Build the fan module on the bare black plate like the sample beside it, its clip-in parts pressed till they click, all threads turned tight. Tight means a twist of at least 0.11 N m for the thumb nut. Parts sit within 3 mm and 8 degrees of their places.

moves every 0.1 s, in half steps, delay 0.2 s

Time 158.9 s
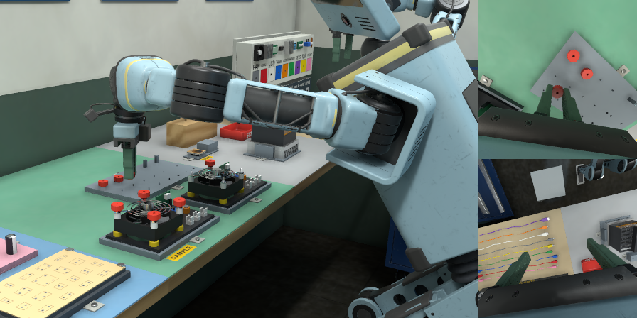C516 R582550720499600500455499411110e654508694 L444602567500600501490499600019e485541501

L584468484500408498500e524474455
L585474482500410498500
L587478481500414498500
L576486484499434498500
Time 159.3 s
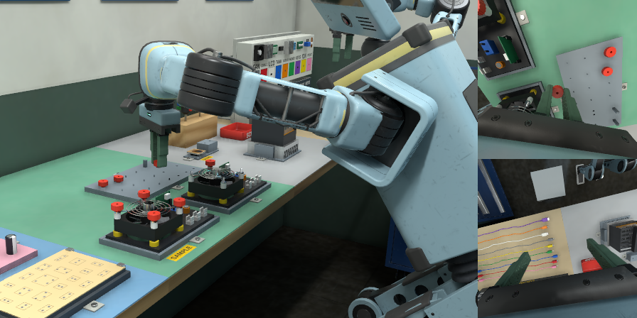C516 R582550720499600500455499411110e654509694 L462594564500600501431499572019e490536491

L552498491499460498500
L526508494500480500500
L511514497500492500500
L504512499
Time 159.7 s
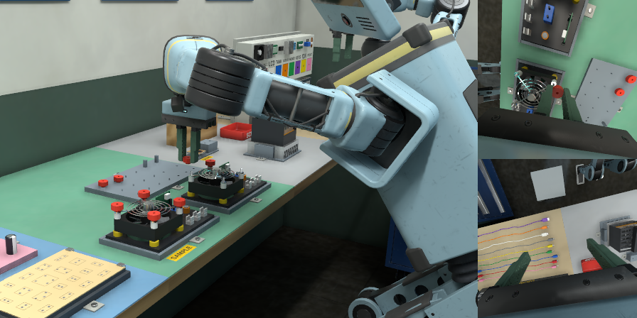C516 R582550720499600500455499411110e654509694 L476592561500600501408500538019e493535486

hold
hold
hold
hold
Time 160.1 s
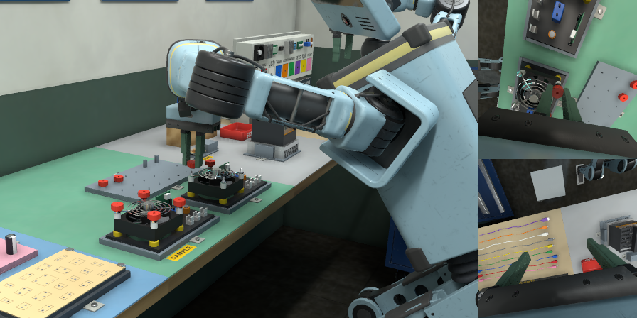C516 R582550720499600500455499411110e654508694 L477594561500600501407500536019e493536485

L500504500
L500508500
L500512500
L498512500500496500500
L498514500500470500500
L500516500500448500500e500498500
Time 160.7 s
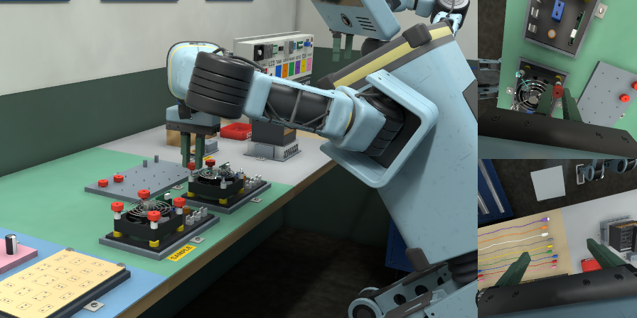C516 R582550720499600500455499411110e654508694 L477596561500600501407500536019e493537486

L498518500500460498500
hold
hold
hold
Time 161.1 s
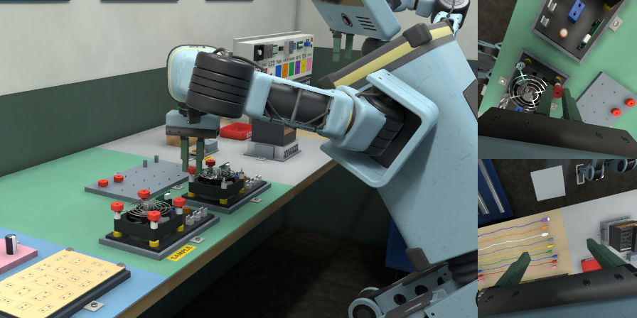C516 R582550720499600500455499411110e654508694 L477598561501600501401501511019e493537486

L500502500500546500506e496518499
L500502500498594500500
L500502500498616500500
L500502500500620500500
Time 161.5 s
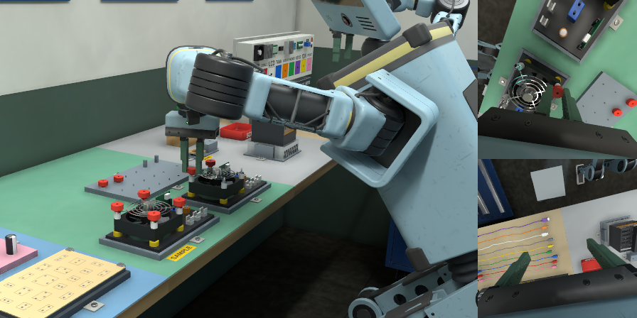C516 R582550720499600500455499411110e654509694 L477598561501600501406500533019e492539486

L500502500498622500500e498504501
L500502502498622500500
L500502502498622500500
L500502502499622498500e497506503
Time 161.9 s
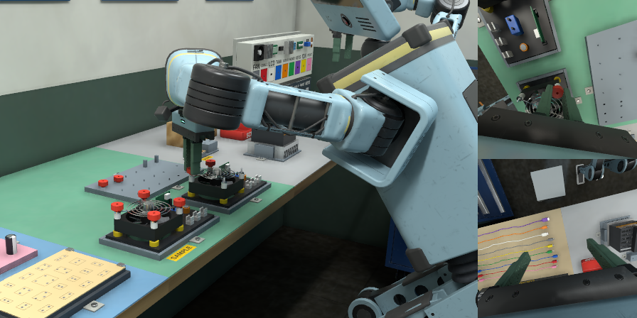C516 R582550720499600500455499411110e654508694 L477598561501600500466500594020e491541486

L500502502499622498500
L500502502498622500500
L501502502500622500500e498506501
L501502502500622500500
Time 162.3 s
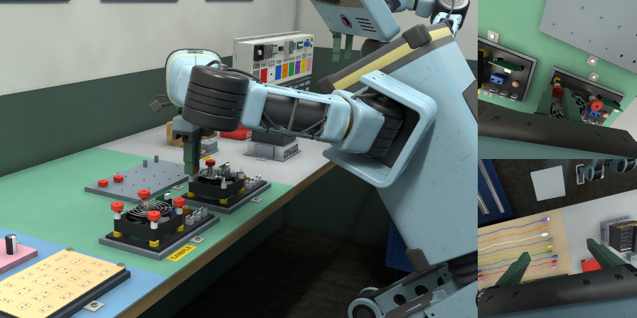C516 R582550720499600500455499411110e654509694 L477598561501600499552501585020e491543486

L501502502498622500500
L501502502498622500500e500502502
L503502503499622498500
L504502501499620498500
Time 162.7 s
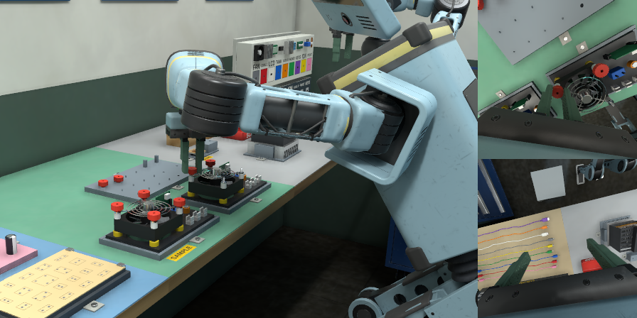C516 R582550720499600500455499411110e654509694 L477598561499600499599501512020e491544486

L504502501500620498500e500504498
L504502501500618498500
L504502501499616498500
L504502501499616498500
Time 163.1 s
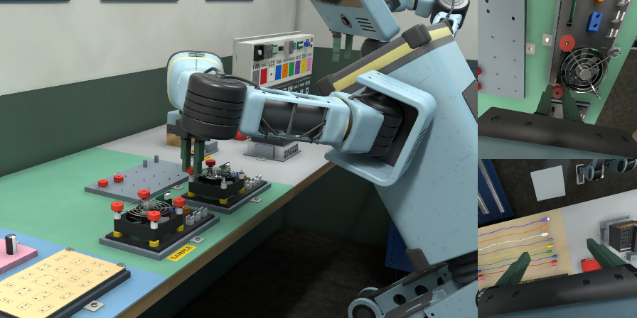C516 R582550720499600500455499411110e654508694 L477598561498600500572501431020e491545485

L504502501499616498500e500502500
L504502501498616500500
L502502500498616500500
L502502500499616498500
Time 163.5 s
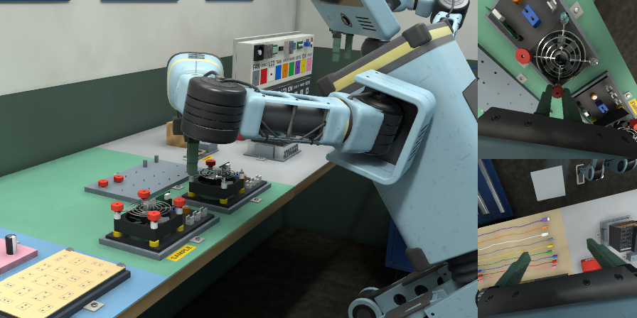C516 R582550720499600500455499411110e654509694 L477598561499600501496501400020e491546485

L502502500499616498500e500500502
L502502500498616500500
L502502499498594500500
L502502499498548500500
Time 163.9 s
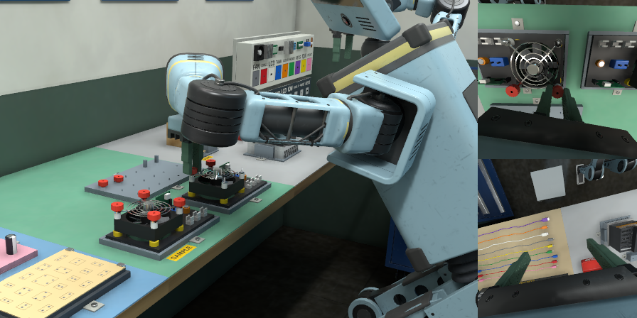C516 R582550720499600500455499411110e654509694 L477598561500600502422501438020e491547485

L500502498498514500500
hold
hold
L500502500498452500510
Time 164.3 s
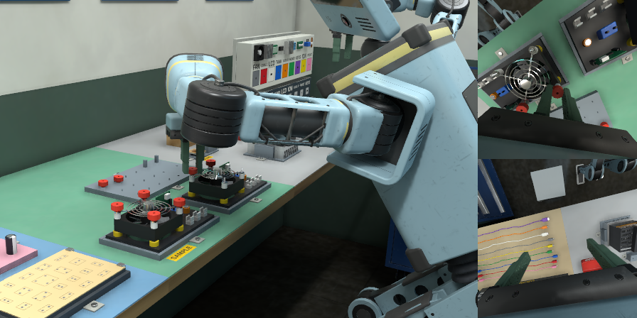C516 R582550720499600500455499411110e654509694 L477598561500600502406500466020e491548485

L500502500499404498500e500494502
L500502500500386498500
L500500500500384500500
L500500500500384500500e502490500
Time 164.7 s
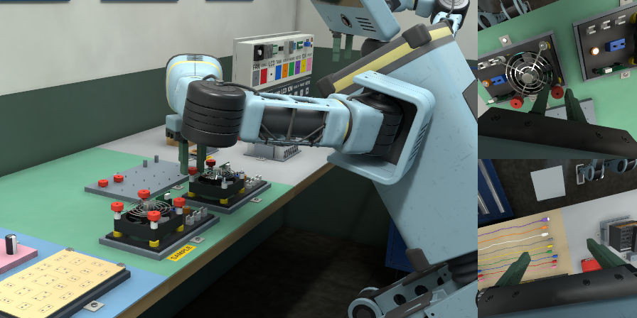C516 R582550720499600500455499411110e654508694 L477598561501600501430501429030e491547485

L500500500500384500500
L500500500500384500500
L500500500500386500500
L500500500500386500500e500494500
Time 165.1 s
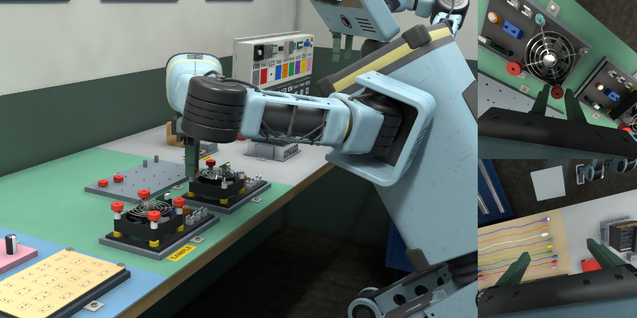C516 R582550720499600500455499411110e654509694 L477599561500600501508501400030e491546485

L500500500500384500500
L500500502502384500500e502490500
L500502500500386500500
L500498500500384500500
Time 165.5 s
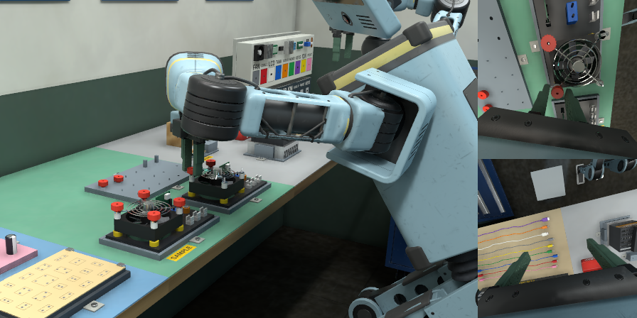C516 R582550720499600500455500411110e654508694 L477599561500600500580500440030e491545485

L500498500500384500500e502490499
L500500498500384500500
L498500500500384500500
L500500500502384500500
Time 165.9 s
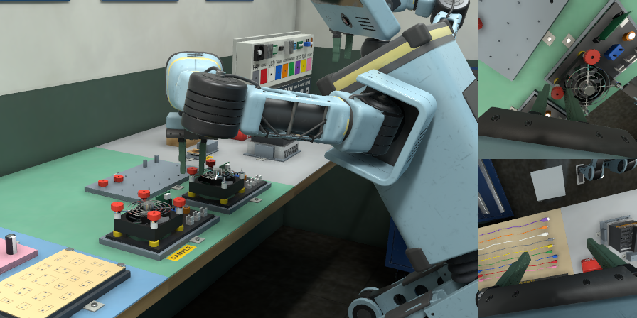C516 R582550720499600500455499411110e654509694 L477599561500600500598500521030e491543485

L500500500502386500500e502490499
L500500500500386500500
L500500500500384500500
L500502500500384500500e502492500
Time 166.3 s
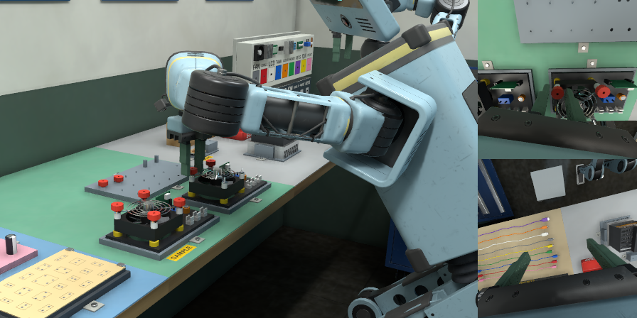C516 R582549720499600500455500411110e654508694 L477598561500600501549499587030e491542485

L500500500500382500500
L500500500500380500500
L500500500500380500500
L500500500500396500486e502488500
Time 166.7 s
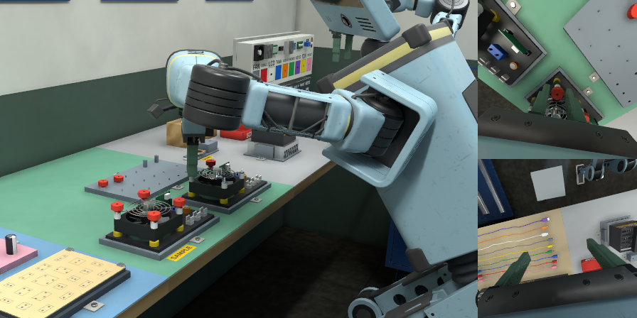C516 R582550720499600500455499411110e654509694 L477599561500600501465500594030e492541485

L500500500500478500500
L500498500500568500500
L500500500500612500500
L500498500500620500500e498508500
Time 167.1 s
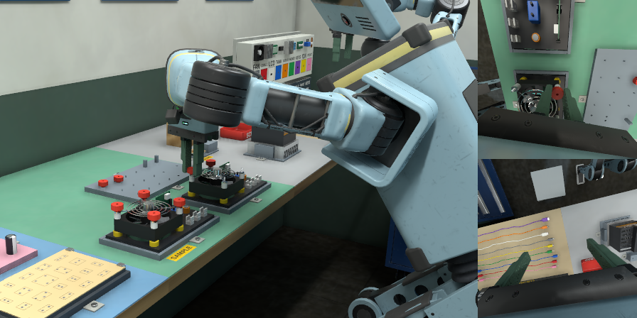C516 R582550720499600500455499411110e654508694 L477599561500600500431500572021e492541485

L500498500500620500500
L500500500500618500500e500502500
L500500500500616500500
L500498500500614500500
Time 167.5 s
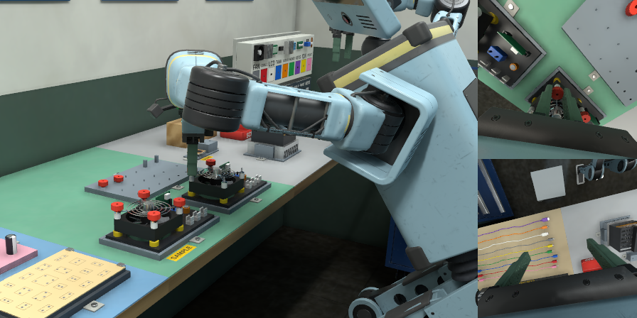C516 R582550720499600500455499411110e654508694 L477599561500600501512499599021e491542485

L500500500500614500500e500502500
L500500500500616500500
L500498500500616500500
L500498500500616500500
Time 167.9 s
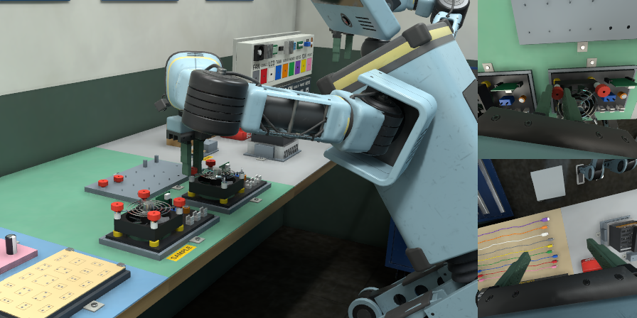C516 R582550720499600500455499411110e654509694 L477599561500600501582499557021e491543485

L500500500500614500500e500500500
L500500500500616500500
L500498500500616502500
L500498500500616500500
